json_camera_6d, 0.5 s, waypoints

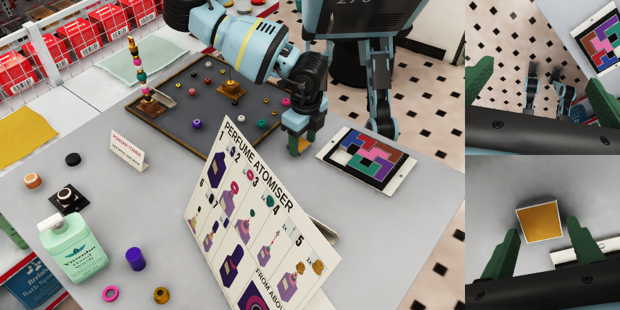R 172 -27 957, 7 68 73, 72 -55 43, 56. L 496 -189 712, 7 68 73, -100 2 8, 110. Base. Camera 710, -7 -68 -73
{"right": {"position": [0.172, -0.027, 0.957], "rotation": [-0.692, -0.494, 0.526, 0.718, -0.546, 0.432], "gripper": 0.056}, "left": {"position": [0.496, -0.189, 0.712], "rotation": [-0.046, 0.729, -0.683, -0.996, 0.015, 0.083], "gripper": 0.110}, "base": [0.000, 0.000, 0.000]}

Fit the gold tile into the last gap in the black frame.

{"right": {"position": [0.172, -0.027, 0.957], "rotation": [-0.704, -0.486, 0.518, 0.707, -0.553, 0.441], "gripper": 0.031}, "left": {"position": [0.496, -0.189, 0.712], "rotation": [-0.053, 0.734, -0.677, -0.996, 0.010, 0.090], "gripper": 0.110}, "base": [0.000, 0.000, 0.000]}
